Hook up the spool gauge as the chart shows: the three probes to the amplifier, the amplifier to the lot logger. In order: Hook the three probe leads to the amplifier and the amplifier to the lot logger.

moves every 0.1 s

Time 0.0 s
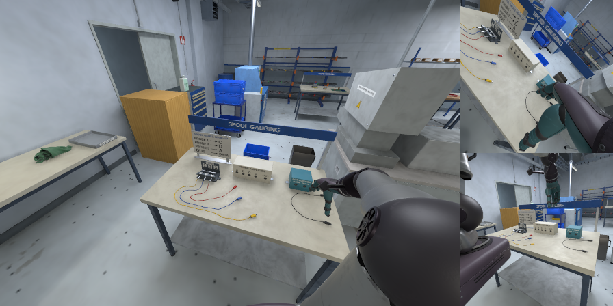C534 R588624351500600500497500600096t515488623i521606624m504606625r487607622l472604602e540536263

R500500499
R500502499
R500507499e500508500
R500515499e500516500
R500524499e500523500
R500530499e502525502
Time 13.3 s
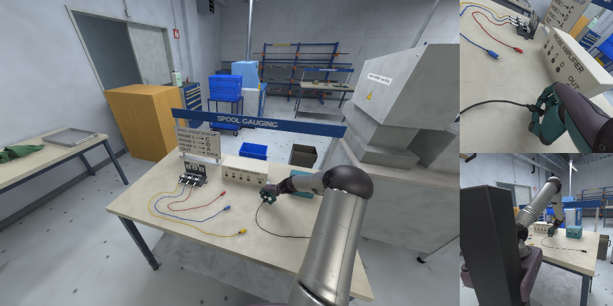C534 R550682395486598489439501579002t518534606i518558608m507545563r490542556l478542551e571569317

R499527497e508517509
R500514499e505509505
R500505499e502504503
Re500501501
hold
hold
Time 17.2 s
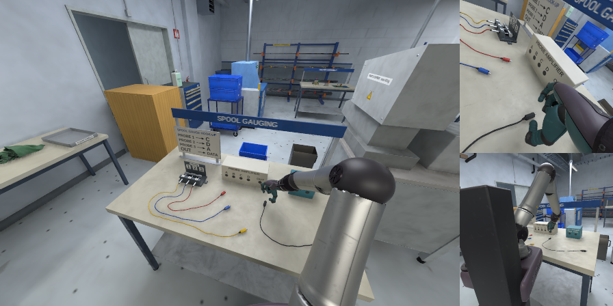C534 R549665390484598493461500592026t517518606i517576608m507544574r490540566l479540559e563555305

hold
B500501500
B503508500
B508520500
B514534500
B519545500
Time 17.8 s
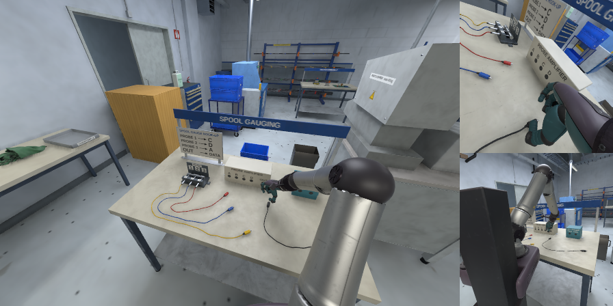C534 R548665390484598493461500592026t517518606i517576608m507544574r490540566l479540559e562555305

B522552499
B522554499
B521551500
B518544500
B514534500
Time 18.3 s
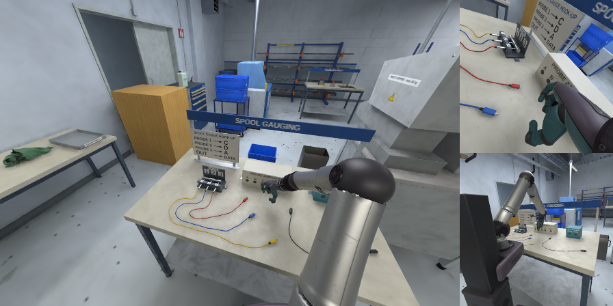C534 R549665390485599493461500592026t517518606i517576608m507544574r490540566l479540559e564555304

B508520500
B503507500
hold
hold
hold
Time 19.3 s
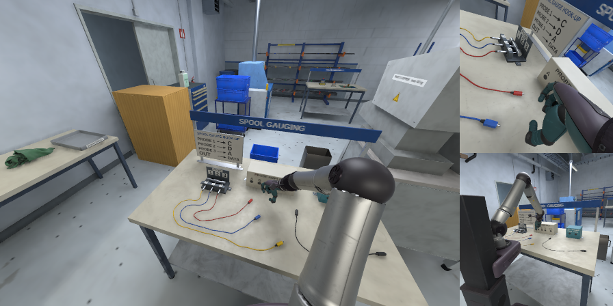C534 R548665390485598492463502593026t517518606i517576608m507544574r490540566l479540559e562555305

R488501500489525492500t500504500i500495500e448489506
R489500501485527489500t500503500i500495500e437493510
R489500501481527488500t500502500e430500515
R490499502479527489500i500498500
R490499501480529492500t500499500i500497499
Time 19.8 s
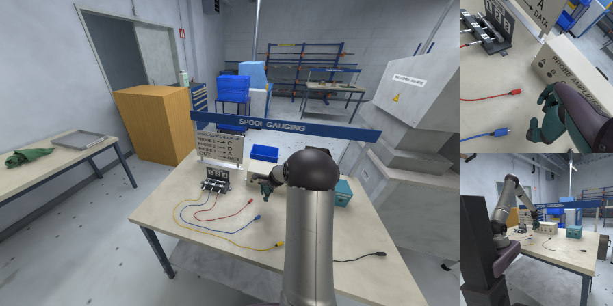C534 R544666390491596473503527596018t516523606i517569608m507544574r490540566l479540559e537553310

R490499501484532495500t501506498i502491497m500500498r500500498l500500499
R489500500491534499500t500502499i500498499m499500500r501500500l500499500
R489501499499535500500t501509498i501494498m500500498r500500498l500500499
R489501499506534500500t500499501i499505502m500500501r500500501l500500501
R489502499511533499500m500500501
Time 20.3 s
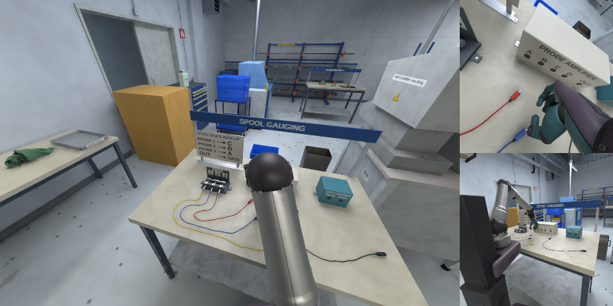C534 R539666390479592468546538580009t517529605i518563606m506543573r490540565l479539558e518557312

R489502499515533498500
R489503499516533496500
R489503499516532494500
R489503500515532493500
R489503500513533492500
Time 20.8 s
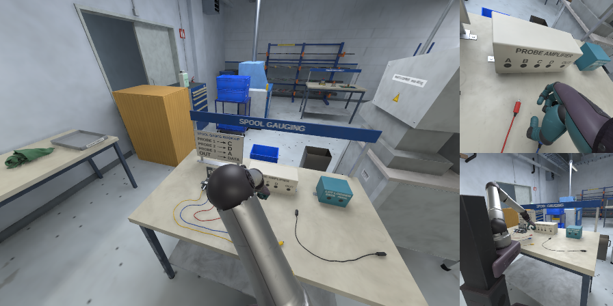C534 R533668391477597505585517550015t517526606i517568608m506543574r490540566l478539559e496562306

R489504500512533492500
R489505500510534492500
R490506500508535493500
R490508501506536495500
R491509501504536496500
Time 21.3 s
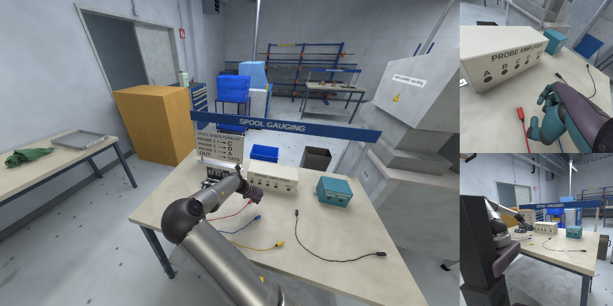C534 R529671393498597526600502500015t517526606i517568608m506543574r490540566l478539559e471584302

R491511500503536497500
R492511500502536498500
R493511500501535499500
R494511500501533499500
R494510500501528499500
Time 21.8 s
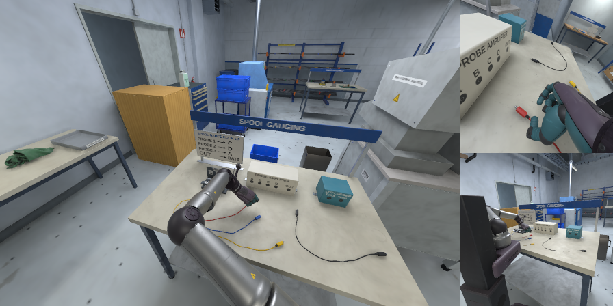C534 R526676393516595526585500448015t517526606i517568608m506543574r490540566l478539559e470601310

R495509500501521500500
R497506500500512501500
R500502499500505501500
R501500499
hold
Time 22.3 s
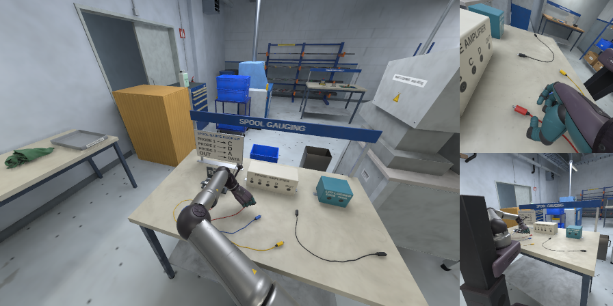C534 R524678393521595523573500432015t517526606i517568608m506543574r490540566l478539559e473606315

R501499499500500500500
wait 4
R502500500
Re500504501
hold
R502499499
hold
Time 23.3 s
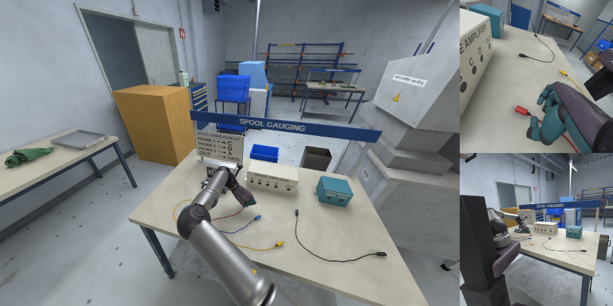C534 R524678393521595522573500432015t517526606i517568608m506543574r490540566l478539559e473606315

hold
R501499499
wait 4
R508504505
R514510511
R515518513
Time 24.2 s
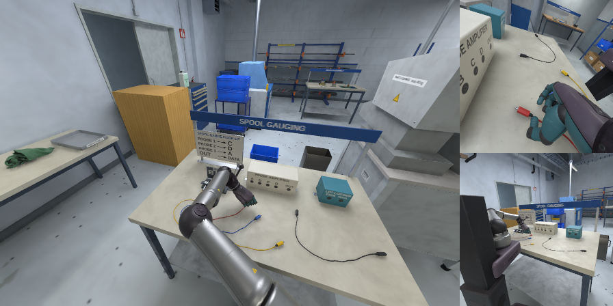C534 R527679395521595522573500432015t517526606i517568608m506543574r490540566l478539559e474607318

R511522510t501505500i501495500
R506521504
R503516500i500495500
R501509499t500502500i500495500
Ri500495500
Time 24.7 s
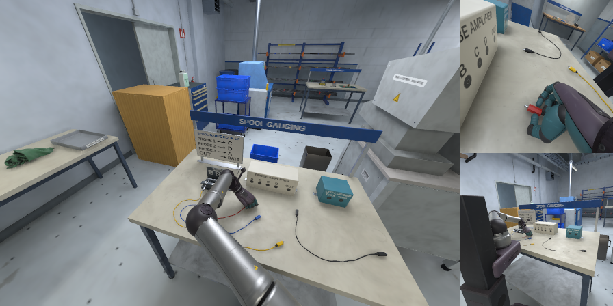C534 R529688398521595522573499432007t518530606i518563608m506543574r490540566l478539559e477613321

Rt500502500i501495500
Rt500503500i501495500
Rt500503499i501496498
Rt501512494i502488493m500500497r500500498l501500498
Rt502520488i504481486r500500497
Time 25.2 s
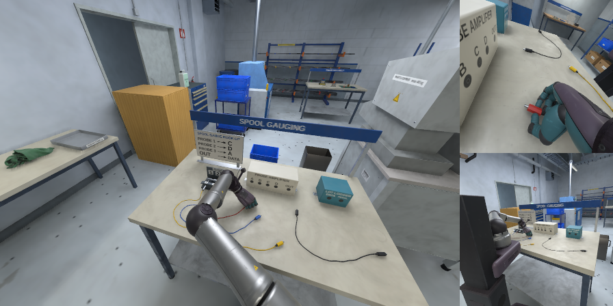C534 R529688398521595523573500432004t518532606i519559608m506543574r490540566l478539559e477613321

Rt502521488m500500497l501500497
Rt502517491i503484490m500500497r500500497
R501498499t501512494i502488494m500500497r500500497l501500498
R501492499500499500500t502510496i502490496m500500497l500500498
R501485500500496500500i502489495m500500497r500500497l500500498
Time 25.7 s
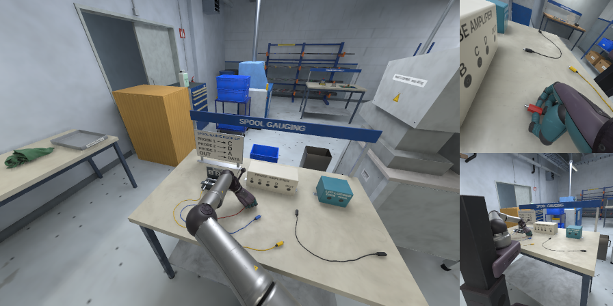C534 R529688398521595522573500432002t517534606i518558607m506544569r490540561l479539556e477612321

R501478501500492500500m500500497l500500498
R501475504500487500500
R501477514500483500500m500500497r500501498l500501498
R501481523500481500500
R501488529500481500500e505498504
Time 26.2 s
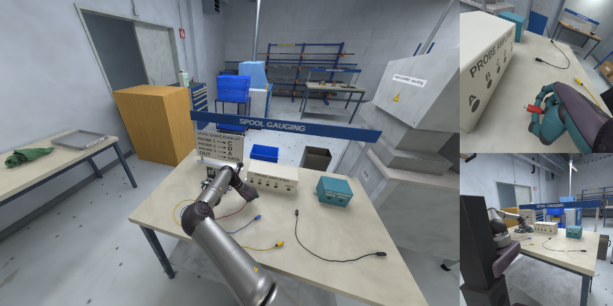C534 R529679401517595526584499446002t518533606i521558608m506544564r490540558l479540553e475606318

R501493528500483500500m500501499r500501499l500501499e506502506
R502499523500487500500
R503502518501491500500r499501499l500501499
R504503510501495500500r499501499
R502501504
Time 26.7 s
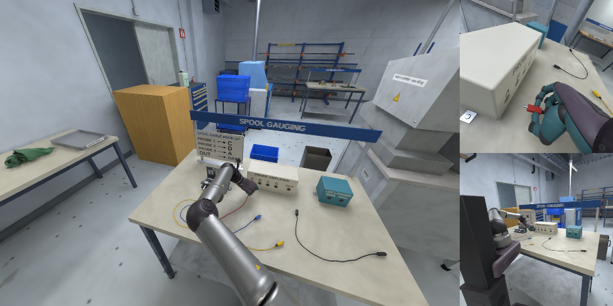C534 R530677413511595529594499466003t518533606i521558608m506545563r490542557l478542551e478607321

Rr500501499
hold
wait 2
Rt503511494r500501500
hold
hold
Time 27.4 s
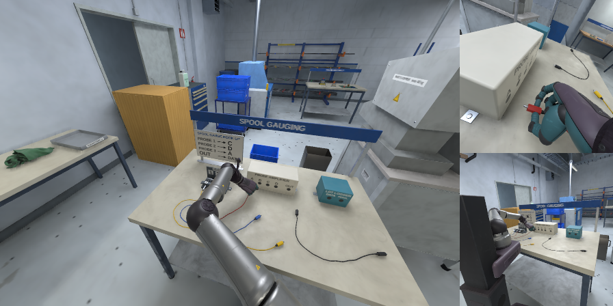C534 R530677413511595529594499466003t519533606i521558608m506545563r490543556l478542551e478607321

hold
R502499504500502501500
R503499509500505501500
R505499513499507501500
R505499514499508500500
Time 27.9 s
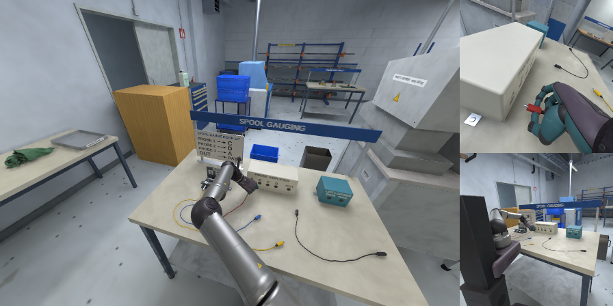C534 R530677416512595528592500462003t519533606i521558608m506545563r490543556l478542551e482608324

R506499513
R505499511500503500500
R505499509
R504499508
R503499508500501501500
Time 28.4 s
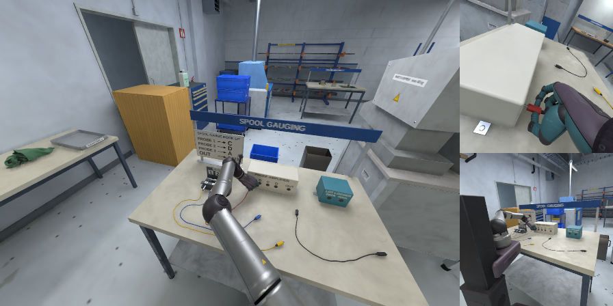C534 R532677421513595527590500457003t519533606i521558608m506545563r490543556l478542551e489612330

R503499508500503501500
R503498508500504500500
R504498509501504500500t503513493i500486491
R504498509t505515492i501484490
R504498510t505517491i502482488
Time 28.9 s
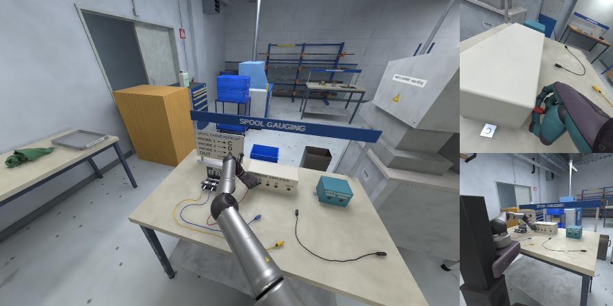C534 R533677424514595526588500452002t517534605i519558608m506545563r490543556l478542551e495615335

R504498509500500500500t503519489i503480487
R505498509t504521488i505479486
Rt505521487i505478484
R504499507
hold
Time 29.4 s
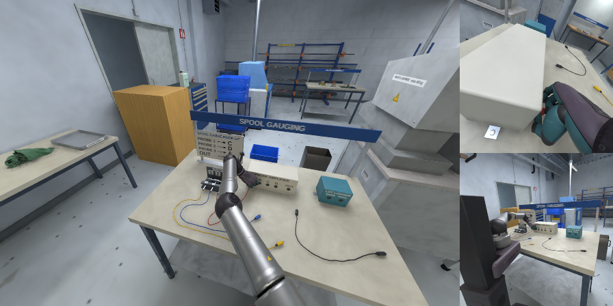C534 R533677426514596526588500452001t513536604i518559608m506545563r490543556l478542551e498616336

hold
hold
R502498501500497500500
R502499499500495500500
R501499497500495500500
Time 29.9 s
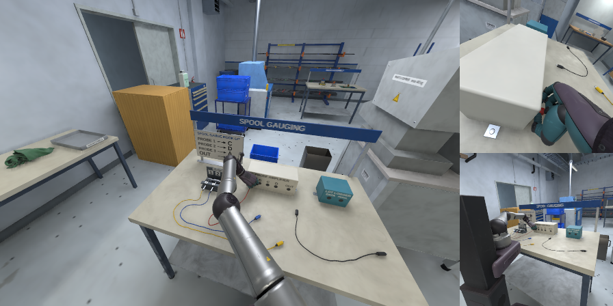C534 R533677426514595527589500455001t514536605i519559608m506545563r490543556l478542551e496615335

R501499497500496500500
R501499497
hold
Rt505519489i504479486
Rt504515492i503482489m500501499r500500499l500501499
Rt503511494i502486492m500501498r500501498
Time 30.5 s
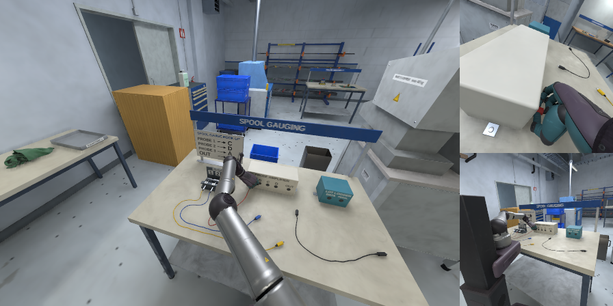C534 R533677425513595527590500457002t515535605i519559608m506545562r490543556l478542550e493614333

Rt503508496i501488494
Rm501500500r499500500
Rt503511494i500486492m500500501
Rl501499501
R501499498t502510495i502488493
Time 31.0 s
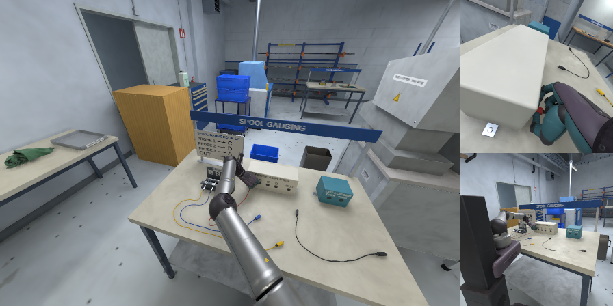C534 R533677424513596527590500457002t516535605i523558609m506546562r489543555l478542550e493614333

Rt502510495i499487492
Rt503513493i500485490
Rt503516491i504483489
Rt503511494i503487492
Rt502512494i503486492
Rt503514492i504484490
Rt502507496i502491495
R502499500500501500500t501500500i500499500
Rt500498500i500502500
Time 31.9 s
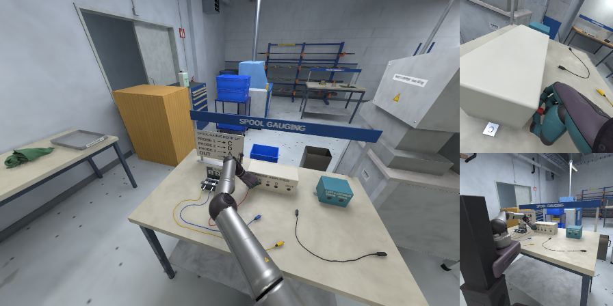C534 R533677425513595527590500457003t515534605i518559609m506546562r489543555l478542551e493614333

Rt500495502i500504500
R502499500t500493501i499507499m500499503r500499502l500499501
R501497499t502493502i499506499m500498507r501496503l501497503
R500493497t502498499i499503499m500498507r500499505l501498505
R499487495t502501499m500499507r500499504
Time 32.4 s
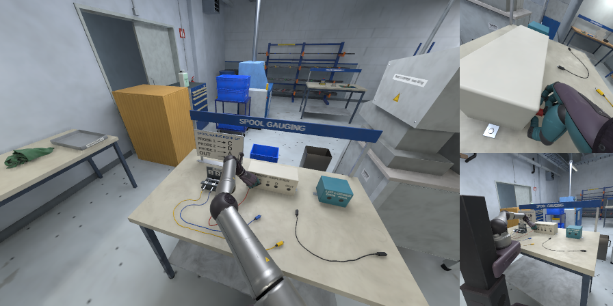C534 R533676425513596527590500456014t516526607i517567608m506543568r490540559l479539554e494614333

R497481487500501500500t501499499i500502500m500500505r500500507l500500502
R494476476500502500500t500498500m500500504l500501503
R493477461500506500500
R494483447500512500500l500500503e465478469
R497491438500517500500e466483468
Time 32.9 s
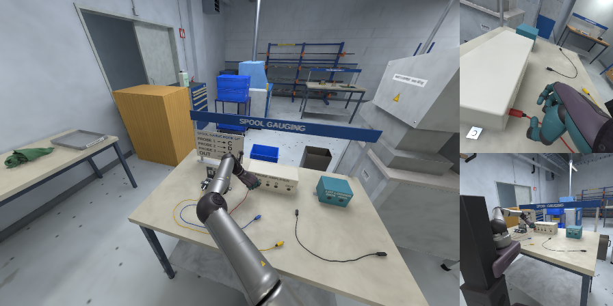C534 R531668413515595526587500450015t517525606i517568608m506543574r490540566l478540558e483604325

R499497435500520500500
R500501434500520500500l501500501
R501505434500520499500
R501512436500520499500
R501520440499520499500
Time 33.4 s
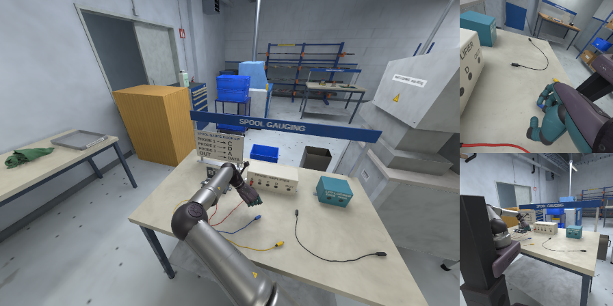C534 R530669384522595522568501427016t517525606i517568608m506543574r490540566l479540560e471598310

R501524450499517500500
R501524462499513500500e489510489
R500517476500508500500
R501509487
hold
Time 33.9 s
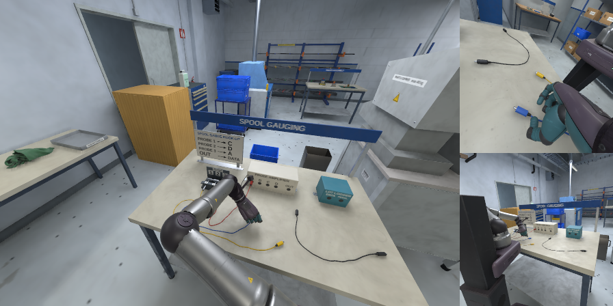C534 R530678368526595517554500416016t517525606i517568608m506543574r490540566l479540560e466601305

hold
hold
hold
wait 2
R508505504
R515511509
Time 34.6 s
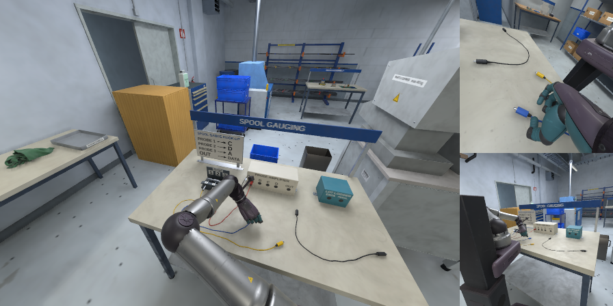C534 R532679369526595517554500416016t517525606i517568608m506543574r490540566l479540560e466601306

R516519510
R512522508t501505500i501495500
R506521503500500500500
R503515500i500495500
R501509499t500502500i500495500
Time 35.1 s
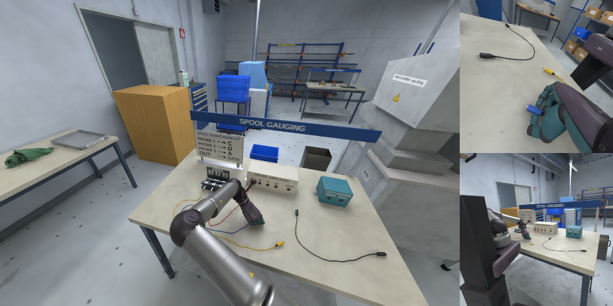C534 R535687371526595516554500416008t518530606i518563608m506543574r490540566l479540560e469606311

Ri500495500
Rt500502500i501495500
Rt500503500i501495500
Rt500501500i500499500
Rt500508496i501492495m500500499r500500499l500500499
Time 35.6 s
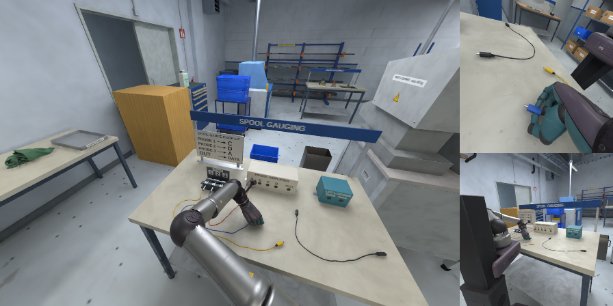C534 R535688371526595516554500416005t518531607i518559609m506543574r490540566l479540560e469607311

Rt501517491i503484489m500500497r500500497l500500497
Rt503523486i505479484
Rt503517490i504483488m500500497r500500497
Rt502514494i503485492m500500497r500500497l501501498
R501496499t501509497i502489495m500500497l501501498
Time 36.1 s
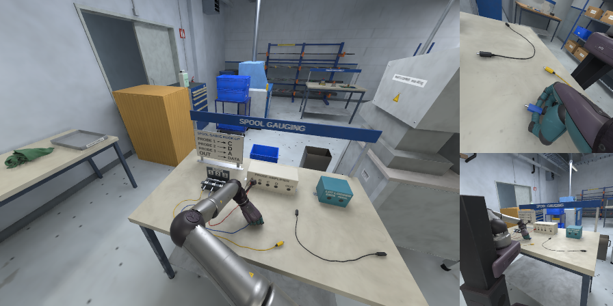C534 R535688371526595516554500416002t518534606i518558608m506543569r490540562l479540556e469607311

R501488499m500500497r500500497l501501498
R503478501500497500500m500500497r500500497l500500498
R507469504500492500500
R515465510500486500500t501510495i502488493m500500497r500501497l500500498
R526468519500482500500
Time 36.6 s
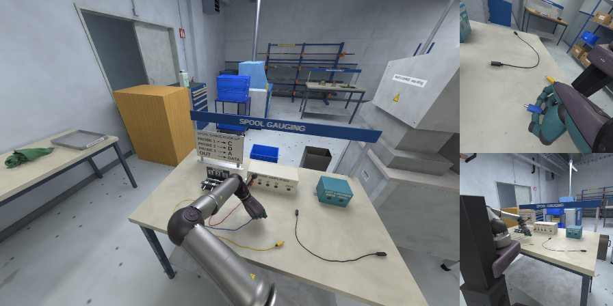C534 R538677374524595519563500422002t518534606i519558608m506543565r490541558l479541553e469601309

R536475527500479500500
R543483533500478500500m500501499r500501499l500501499
R544488535500478500500t502512494i502486492l500501499
R544493537501478500500t502514492i502484489m500501499r499501499
R541498537501478500500t502517490i504482488m500501499r499501499e522500522
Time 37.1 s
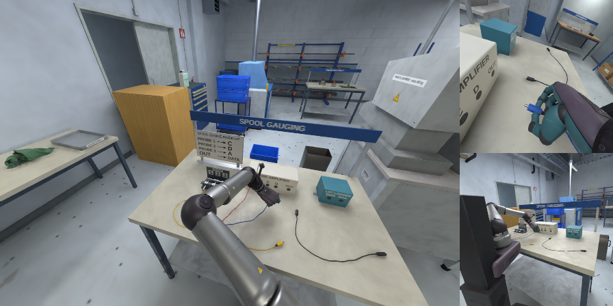C534 R556671390516595526585500447002t518534606i518558608m506544563r490542556l478542551e477595316

R534507535501479500500t502519489i504480487e521504521
R525515530501483499500t503521488i505479485r500501500
R516519523501488499500t503522487i505478484
R509517516
R504511508500497500500t503521488i505479485
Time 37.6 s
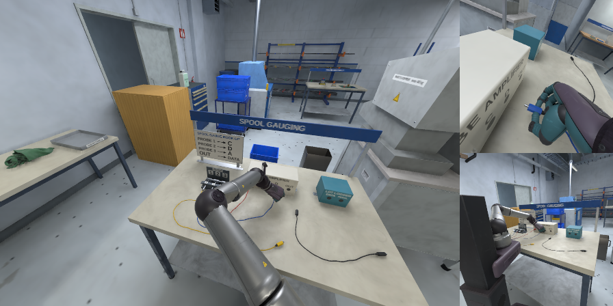C534 R565677401511595529594499466002t518534606i518558608m506545563r490543556l478542551e485598324

Rt502517491i504482488m500500499r500501499l500501499
Rt502512494i503486492m500501498r500501498l500501498
Rt501509496i502489494m500501499
Rl500499500
Rm500499501r500500501
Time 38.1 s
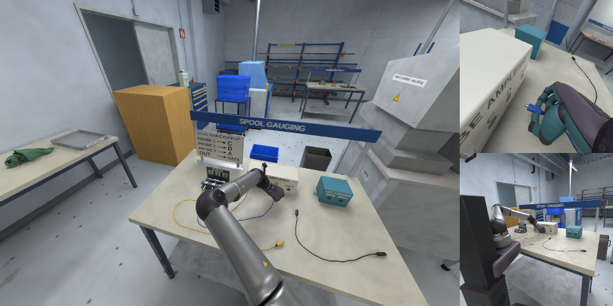C534 R565678402511595529594499466003t518534606i518558608m506546561r490544554l478542550e485599325

hold
hold
R504498508500499501500
R507498516
R509498521
R508500518500499500500
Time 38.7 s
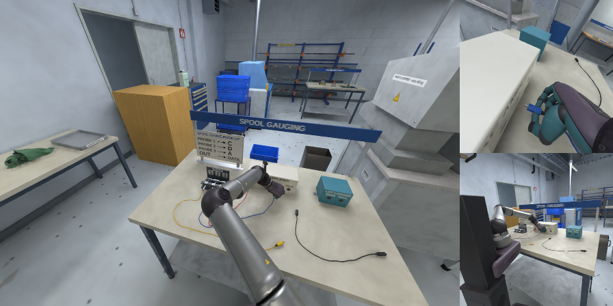C534 R567677406510595529594500467003t518533606i518558608m506545562r490544556l478542550e489600328

R506499514
R504499509
R503499508500501500500
R502499507500503500500
R502498508500504500500
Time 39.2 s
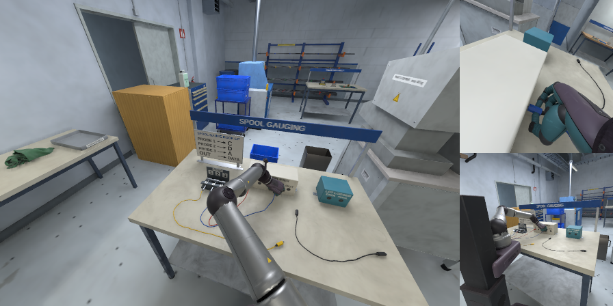C534 R568677411510595528594500466003t517534606i518558608m506545562r490544556l478542550e493603331

R502498509t502512494i503486491m500500501
R503499510501503500500t503514492i504484489
R503499511t503517491i504482488
R503499511501502500500t504518490i504480487
R502498509t505520489i505478485
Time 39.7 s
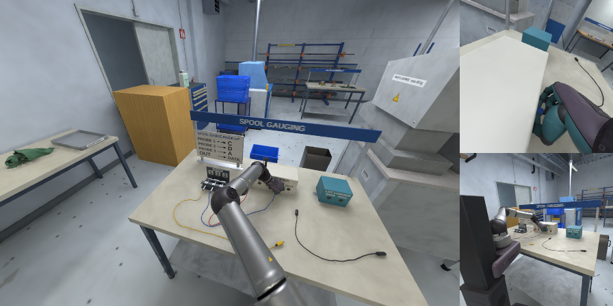C534 R569677414512595527592499461002t515534605i518558608m506545563r490544556l478542550e495605334

Rt505521487i505478484
hold
hold
R501498502500496501500
R501498498500493501500
R500498496500493500500
